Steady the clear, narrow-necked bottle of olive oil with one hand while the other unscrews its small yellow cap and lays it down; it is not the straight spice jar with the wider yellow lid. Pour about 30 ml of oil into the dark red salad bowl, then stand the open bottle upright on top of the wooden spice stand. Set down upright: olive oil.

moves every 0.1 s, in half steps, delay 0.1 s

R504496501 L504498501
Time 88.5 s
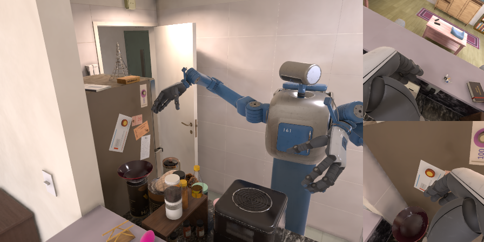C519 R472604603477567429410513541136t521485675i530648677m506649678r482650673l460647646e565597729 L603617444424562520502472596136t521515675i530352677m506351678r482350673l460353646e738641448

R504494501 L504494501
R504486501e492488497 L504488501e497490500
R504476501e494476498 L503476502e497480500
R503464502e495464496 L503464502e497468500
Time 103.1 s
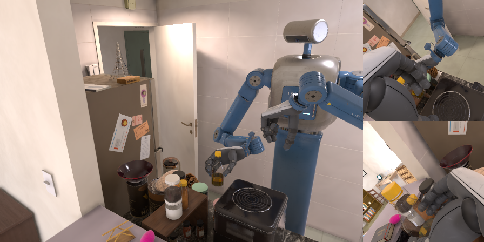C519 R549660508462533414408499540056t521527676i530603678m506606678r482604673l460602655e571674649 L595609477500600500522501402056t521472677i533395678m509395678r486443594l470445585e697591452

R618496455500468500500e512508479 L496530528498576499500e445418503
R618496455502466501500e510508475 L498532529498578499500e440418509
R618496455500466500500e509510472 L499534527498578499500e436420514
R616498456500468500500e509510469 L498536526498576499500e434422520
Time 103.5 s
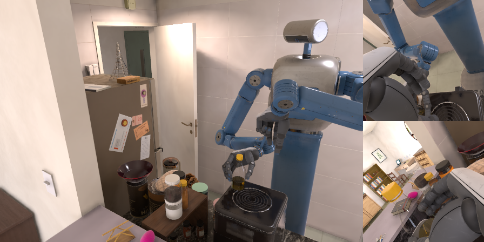C519 R570660499478534409403498523056t521527676i530603678m506606678r482604673l460602655e574676645 L594615481500600500475500403056t521472677i533395678m509395678r486443594l470445585e687576453

R606502458500470500500e509508469 L496538525498576499500e433422524
R591510464499474502500e507504475 L497540523498576499500e434422530
R560522478500482500500e501502488 L498542522498574499500e436424534
R529530492500490500500e496498499 L497540523498570499500e439424536
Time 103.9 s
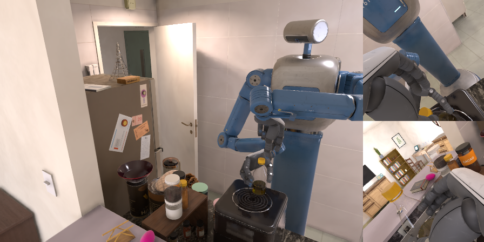C519 R591662491495533406400497505056t521527676i530603678m506606678r482604673l460602655e577678640 L593624486500600500425500434056t521472677i533395678m509395678r486443594l470445585e675560458

R508532499e492496507 L498536522498564499500e446432537
R503526502e494498505 L499530517497556500500e455456531
R503516502e496498502 L502524514499544502500e468484521
R503510502 L504520511500534500500e477504513
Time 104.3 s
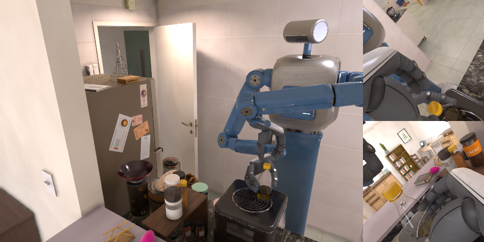C519 R592667491497533406400498503056t522527676i530603678m506606678r482604673l460602655e577677642 L592631490500600500405500469056t521472677i533395678m509395678r486443594l470445585e667550464

L505512506500522500500e483506509
L503508502500514500500
hold
Rt498529493m500489497r501495499
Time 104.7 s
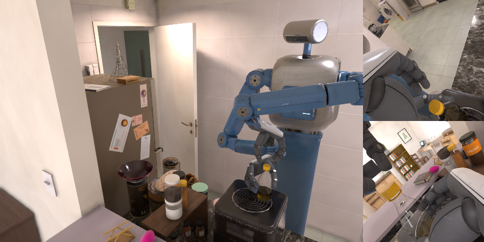C519 R592668490497533406400498503056t522527676i530603678m506606678r482604673l460602655e576677642 L592633490500600500402500480056t521472677i533395678m509395678r486443594l470445585e665551465

hold
L503498502
hold
R504504501
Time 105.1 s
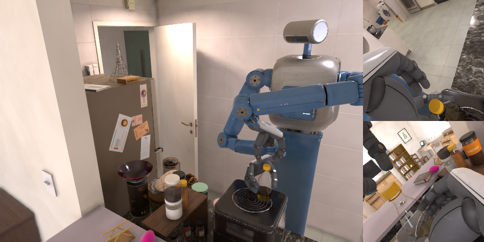C519 R592668490497533406400498503056t522527676i530603678m506605678r483604673l460602655e576677642 L592633490500600500402500480056t521472677i533395678m509395678r486443594l470445585e665551465

hold
L509496502
Rt497529493m500490497r501496499
hold
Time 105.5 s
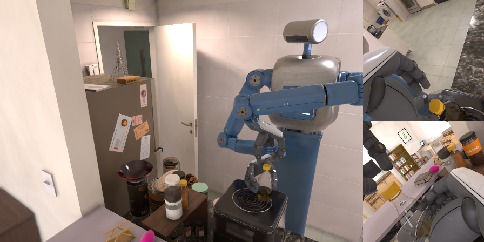C519 R592668490497533406400498503056t522527676i530603678m506605678r483604673l460602655e577677642 L593633490500600500402500480056t521472677i533395678m509395678r486443594l470445585e666551465

hold
L503504500t500497500i500502500m500502500
L501512498t500495500i500505500m500505500
L500524497t500495500
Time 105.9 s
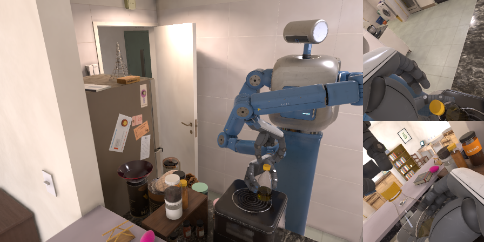C519 R592668490497533406400498503056t522527676i530603678m506606678r483604672l460602655e576677642 L592634490500600500402500480052t522470677i533397678m509397678r486443594l470445585e665551465

L497530498t500496500i500505500m500504500
L498530499t500496500i500505500m500504500
L500524500i500505500m500504500
L504516501t500496500i500505500m500504500
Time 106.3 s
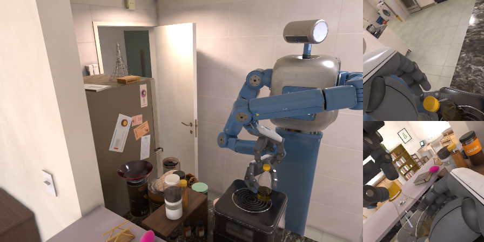C519 R592668490497533406400498503056t522527676i530603678m506606678r483604672l460602655e577677642 L591640490500600500402501480042t522465677i533402678m509401678r486443594l470445585e664556465

L504510501t500496500i500505500m500504500e496504502
Rt496529494 Lt500496500i500505500m500504500
Lt500496500i500505500m500504500
Lt499496500i500505500m500504500
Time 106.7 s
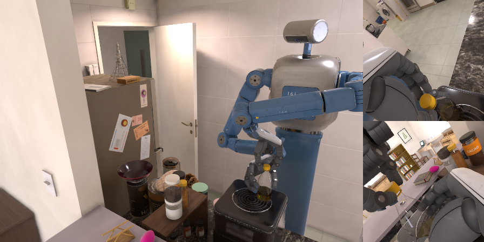C519 R592668490497533406400498503056t522527676i530603678m506606678r483604672l460602655e577677642 L591642490500600500402500480032t522461677i533408678m509406678r486443594l470445585e664556465

Lt499496500i500505500m500504500
L504498501500498500500t500496500i500505500m500504500
L504498501500494500500t500495500i500501500m500504500
L504498501500486500500t500500499m500504501
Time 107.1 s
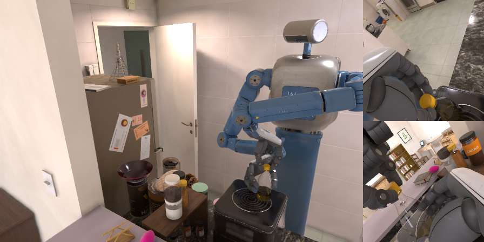C519 R592668490497533406400498503056t522527676i530603678m506606678r483604672l460602655e576677642 L591642490500600500402500479024t521458677i534413679m509411678r486443594l470445585e664556465

L503498500500478500500t500501499m500505500
L504498501500468500500t500498500i500502500m500500499
L503498500500460500500t502486497i499506498m500504497r500500498l500499498e517508491
L503498500500452500500t503476494i498512497m499509496r500500496l501500496
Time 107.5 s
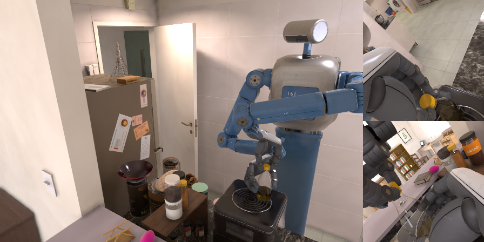C519 R592668490497533406400498503056t522527677i530603678m506606678r483604672l460602655e576677642 L592642490501600500407501462023t520458677i534413679m509413678r486443594l470445585e666557463

L503498500502446501500t504470490i497515495m499513495r500500496l501499496
L504498501502446501500i497516495r500500496l501499496e532508482
L506496499502450501500m500512495r500500496l501499496
L504496501500462503500r500499496
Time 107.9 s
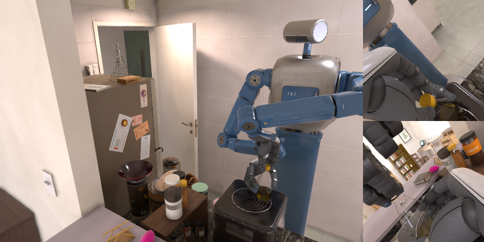C519 R592668490497533406400498503056t522527677i530603678m506606678r483604672l460602655e576677642 L591642490501600499429500429019t521454676i534413679m508415677r486443588l470443579e671558460

L504498501500476503500r500499496l500499497
Rt495529493r500496499 L504498501502490501500r500499496l500499497
hold
R503504502 Li497516494r500499496l500499497
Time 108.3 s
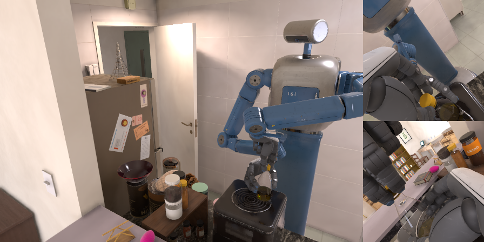C519 R592668490497533406400498503056t522527676i530603678m506606678r483604672l460602655e576677642 L591642490501600500438500422019t521454676i534413679m509415677r486442584l470442576e674559459

hold
hold
R504502501 L504496501499496502500t503472490r499498498l500499499
R504500501 L504494501499490502500
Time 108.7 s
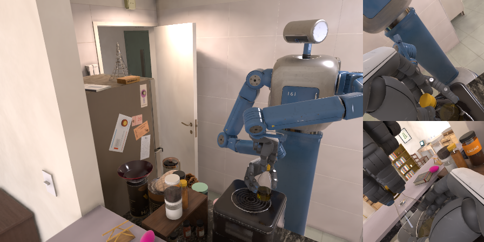C519 R592668490497533406400498503056t522527676i530603678m506606678r483604672l460602655e576677642 L591642490501600500438501422019t521455676i534414678m509415677r486442581l469441573e675559458

L504492501500480500500
R506498502 L504490501502470501500e520498490
R506498502 L504490498502460501500
R506496502 L503488500500450503500
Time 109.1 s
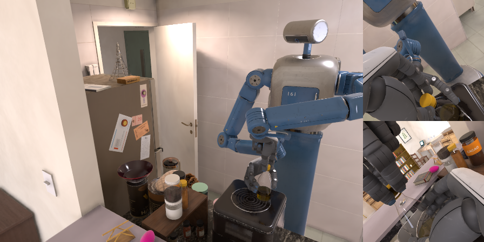C519 R592667490497533406400498503056t521527676i530603678m505606678r483604672l460602655e577678642 L591641489501600500454500411019t521454676i534413678m509415677r486440580l469440573e679558456

L504488501500440503500e556498477
R504498501 L504488501502430501500e567494476
L506490499502420501500e581492474
L504492498500414503500e590486476
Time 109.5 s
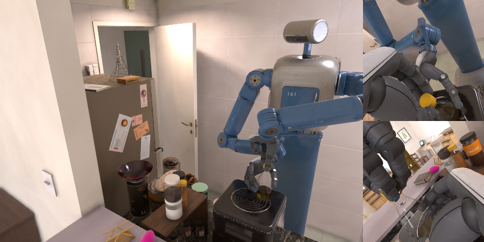C519 R592666490497533406400498503056t521527676i530603678m505606678r483604672l460602655e577677642 L591641489502600500492500400019t521454676i534413678m509415677r486440580l469440573e692557452

L503492500500412503500e592476480
L504492501502412504500e587464486
L503490502501412506500e579450493
R505500504500504500500 L503490502499414504500e563428504
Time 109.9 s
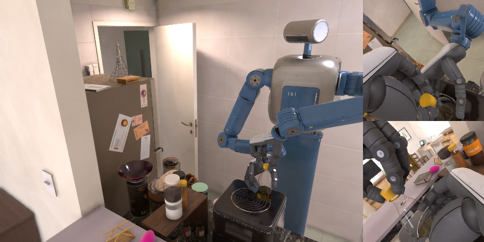C519 R592667490497533406400498503056t521527676i529603678m505606678r483604672l460602655e577677642 L592641489502600500550499413019t521454676i534413678m509415677r486440580l469440573e708549449

L503490502499422504500m499511495r500499499e540414514
R504500505500506503500 L500490503499432504500e516398525
R502500504500506503500 L500492503499440504500e491386538
R503500502500506500500 L499492504499454502500e473390545
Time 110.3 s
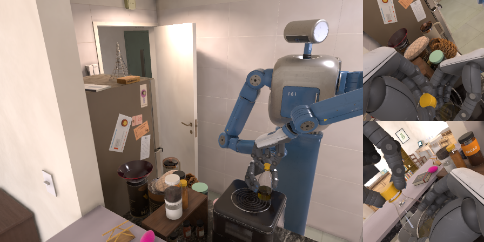C519 R592667490494534406400498506056t521527676i529603678m505606678r483604672l460602655e579678641 L592641489501600501589500454019t521454676i534413678m508415677r486439579l469440572e712528454

R503500502500506500500 L500492503499466502500e463402547
L500492503499472502500e455412551
R503502502500504503500 L500494503497472500500e444408563
R503502502500506503500 L501494506497472500500t502472490i498517494m500510496
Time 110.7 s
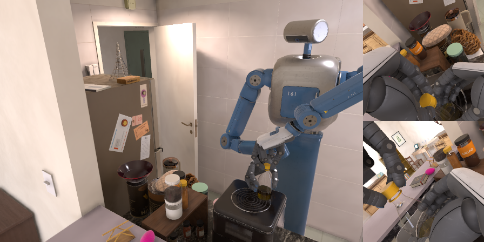C519 R592667490491534406400498509056t521527676i529603678m505606678r483604672l460602655e581679640 L592641489500600501597500476019t521454676i533413678m508415677r486439579l469440572e703508465

R505500504 L503494510498474499500
R505500504500504500500 L508500529505486494500e473482522
L509504535506494492500e548572431
L506500505500492497500e598628384
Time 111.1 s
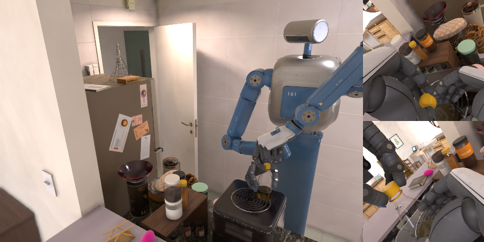C519 R592667492488533406401499512055t520528676i530602678m505606678r483604672l460602655e584680639 L592641494503600504599497487018t519454676i535414678m508415677r486439579l469440572e696500472

R506500492500502503500t498528494i500487498m501488497r500496499 L503490470494482505500e598630397
L503490470495482506500e568590436
R504500498 L501490488499488504500t505472490e524542476
R499500507499502502500 L497486508499492502500e507518491
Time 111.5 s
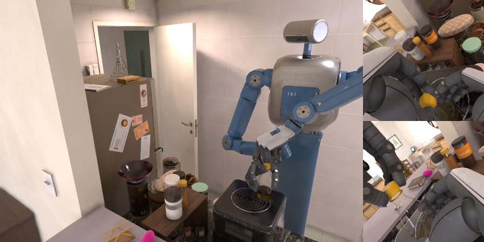C519 R593667489487534407401498513055t521527676i530603678m505606678r483604672l460602655e584680638 L593641488500600501600500496018t519454676i535414678m509415678r486439579l469440572e710519458

R497500513499504502500 L496488512497490500500
L497490510498490499500
R501504506500502500500 L501492506500492500500e499518494
R502504501500502500500 L502492501500492500500e505522491
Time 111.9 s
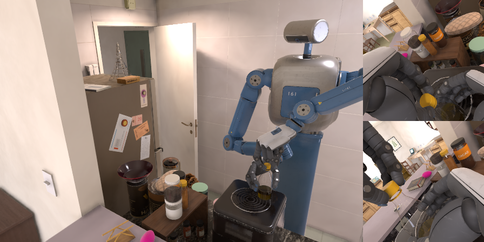C519 R592666491486534407401498514055t522527676i530603678m506606677r483604672l460602655e586681638 L592640490500600500600500504018t520454676i535414678m509415678r486439579l469440572e712522456

L504494498500490500500
R506504499499502502500 L504492498500490500500
R503502502 L503492502500490500500e503518492
R502502507500502500500i499486497r500498500 L501492506500490500500
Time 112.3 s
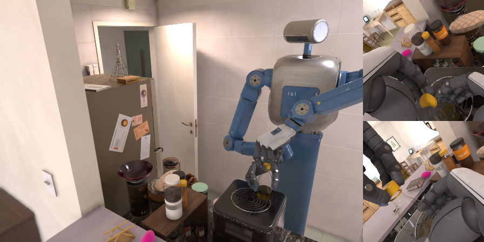C519 R592666490485534407401498515055t522527676i530603678m506606677r483604672l460602655e586681637 L592640489500600501600500510018t520454676i535414678m509415678r486439579l469440572e713526454

R501502506500504500500 L501492506500490500500
L501492506499492502500e498516496
L502492504500492500500e502518494
R503504502499506502500 L503492502500474500500
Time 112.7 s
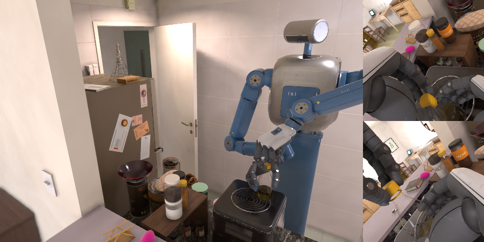C519 R592666490483534407401498517055t522527676i530603678m506606677r483604672l460602655e588681637 L592640489500600500599500516018t520454676i535414678m509415678r486439579l469440572e714530453

R503504502499512502500 L503492500500450500500
R506504502500516500500 L503492502498430499500e453516502
R505504504500518500500 L502492504498418499500t505471490i496517494m500510496e430506509
R505502504498518499500 L501492506498412499500e411500517
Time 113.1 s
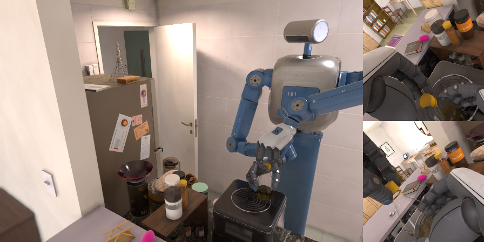C519 R592666490476534409403497525055t522527676i530602678m506606677r483604672l460602655e594683633 L592640489500600501586500550018t520454676i535414678m509415678r486439579l469440572e707534453

R504504505498518499500 L498492506498412499500e400498524
R505504504500518500500 L498492506498412496500e394498529
R505504504500518500500 L499492504498412496500e397502531
R505502504500514500500 L500488503498412496500e399508535
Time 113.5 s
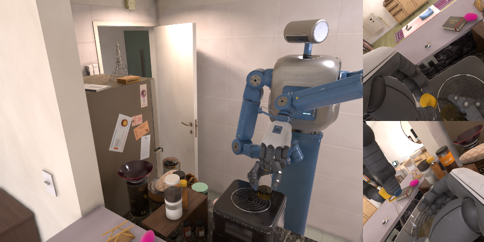C519 R592666490465534413407497536055t522527676i530602678m506606677r483604672l460602655e602684628 L592640489498600501542499591018t521454676i535414678m509415678r486439579l469440572e689535457

R503502502500512500500 L500488503498412496500e407512534
R503504502500510500500 L502486504498416496500e415502538
R503504502499508502500 L502486504498426496500e430498534
R503498502 L502494504498440496500e446504527
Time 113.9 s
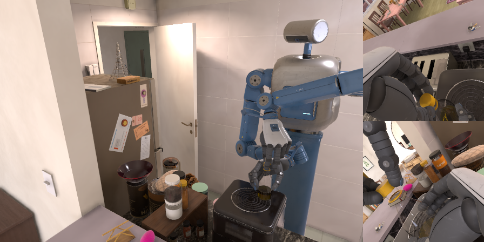C519 R592667491458534416410498543055t520527676i530602678m506606678r482605672l460602655e606685625 L592638489498600500484499599018t520454676i535414678m509415678r486439579l469440572e674535463

L502500504501458496500
L503500502501476496500
hold
R504498501500500500500
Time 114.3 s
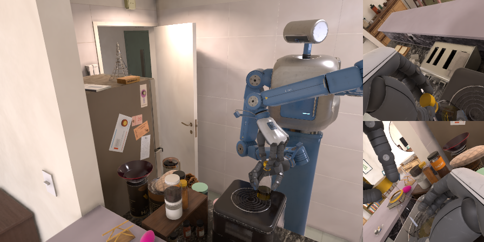C519 R592667491457534416410497544055t520527676i530602678m506606678r482605672l460602655e607685625 L592637489500600500459500591018t520454676i535414678m509415678r486439579l469440572e670537466

L505500504500500500500
hold
hold
L503488502t506471490i496518493
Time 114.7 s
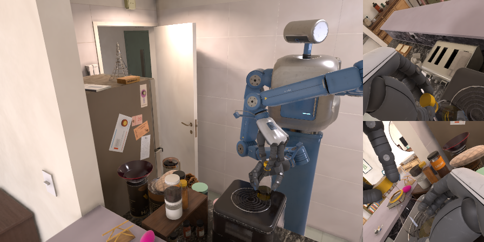C519 R592667491457534416410498544055t520527676i530602678m506606678r482605672l460602655e607685625 L592638490500600500459500591018t520454676i535414678m509415678r486439579l469440572e669537466

L502478501
L503458500
L504444501500502500500e512470504
R504490501 L506440502500508500500e518464504
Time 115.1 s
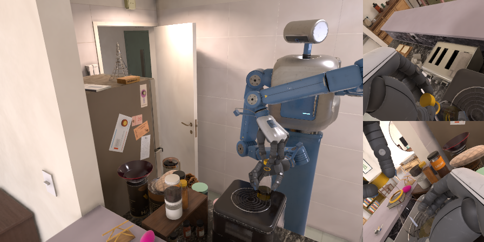C519 R592667491457534416410498544055t520527676i530602678m506606678r482605672l460602655e607685625 L592631489500600500459500591018t522454676i535413678m509415678r486439579l469440572e671533466

R503482502 L508450503500514500500e520470500
R498466506t500528494r501496499 L510464503500522500500e526478495
R489456511500502500500 L512476504500530500500e530484491
R462460529500508500500t502529494e482498501 L514490505500536500500e535490487
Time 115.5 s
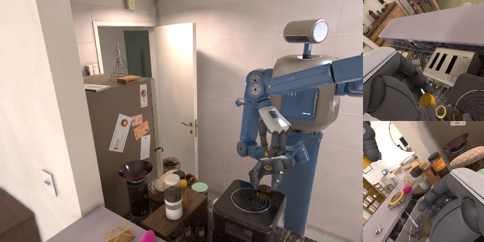C519 R591662492457534416411498545055t518527676i530602678m506606678r483606672l460602655e607685624 L593623490500600500472500596018t522454676i535413678m509415678r486439579l469440572e676527465

R436474549500512500500e468496521 L515500504500538500500e538496484
R410490570500516500500e457496542 L518522506500542500500e539508479
R396494579500518500500e454494553 L517538508499546502500e541518476
R389496584502518501500t503529494e485494565 L518564509500550503500e541532471
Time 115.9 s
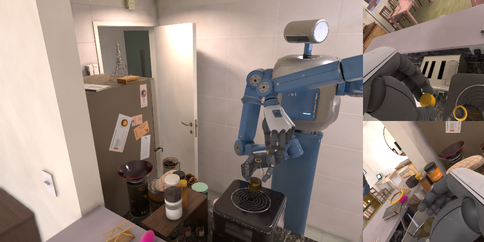C519 R577659501451534420414498552055t519527676i530602678m506606678r483606672l460602655e599684632 L596626490501600500497500600018t522454676i535413678m509415678r486439579l469440572e684527462

R391496582504518501500e498494567 L521582506500554503500e543544468
R394496584506516499500e488490561 L526604505502558501500e543558465
R393494582508516499500e462486552 L529616505502560501500e543566465
R392496580508516499500e453484550 L529624505500560503500e544572466
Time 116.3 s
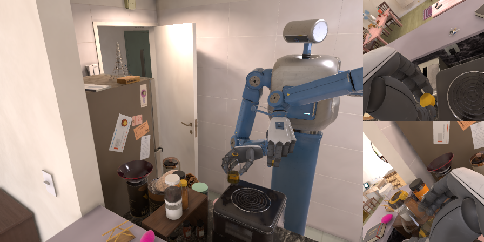C519 R552659520443538427420497560055t520527676i530602678m506606678r483605672l460602655e595682647 L600646491501600500540500592018t522454676i535413678m509415678r486439579l469440572e691537456

R392494580508516499500e452480546 L525620507500558503500t503471490i496519493m500509497e545574469
R391496582510516497500e452478549 L524610506500552503500e541570474
R391494585511516499500e452476546 L521596506500542503500e533564480
R391494585511516499500e453472544 L516578505502530504500e524554486
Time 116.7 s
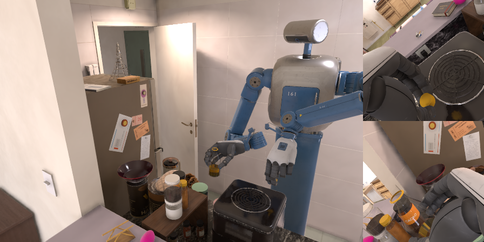C519 R532659534439543434425495566055t520527676i530602678m506606678r483605672l460602655e585677659 L603666492501600500568499574019t521454676i534413678m509414678r486439579l469440572e698549451

R391494585511516499500t503529494m501489497r500497500e454472543 L512564504502520504500e516548489
R391494582510516497500e455470541 L507546501500510503500e508538493
R391496582511516499500e459470539 L504536501e500534497
R391494582511516499500e459468536 L503524500e497524498
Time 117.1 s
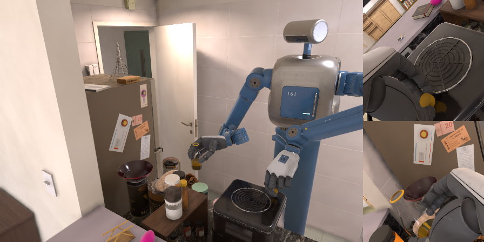C519 R510658550434548442431492572055t520527676i530602678m506606678r483605673l460602655e577670670 L605678493500600500577500564019t521454676i534413678m509414678r486439579l469440572e700556450

R392496583511516499500e461468533 L504518501e496518499
R393494582508516499500e463468532 L504510501e498512499
R393494582510516497500e464468527 L504510501e497512500
R391494582511516499500e464468523 Le497510500
